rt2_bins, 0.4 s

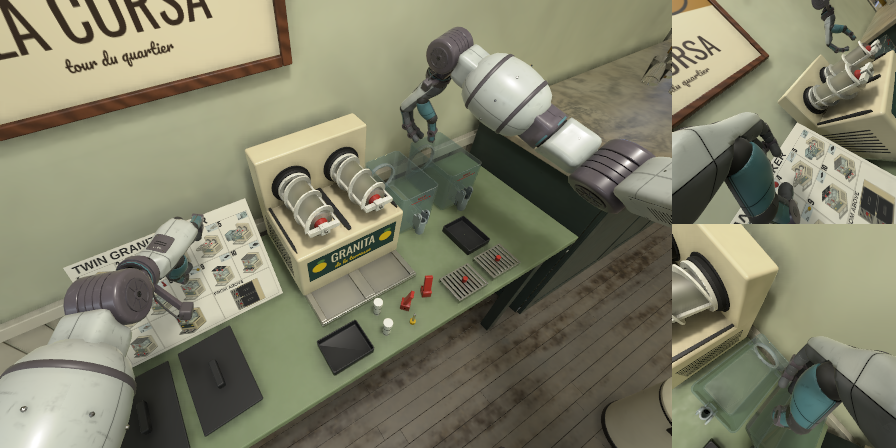R 804 -334 286, -34 -18 -92, 91 19 -37, 30, tips 21 33 153, 29 83 155, 6 83 155. L 729 371 282, 45 -9 -89, -68 61 -41, 28, tips 24 -24 133, 25 -92 135, 8 -54 92. Base. Camera 189 301 869, 58 -31 -75, -50 -87 -2

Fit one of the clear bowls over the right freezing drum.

0 111 140 130 146 127 233 190 128 128 128 128 128 128 128 128 128 128 128 128 128 128 128 194 128 128 128 128 128 128 128 128 128 128 128 128
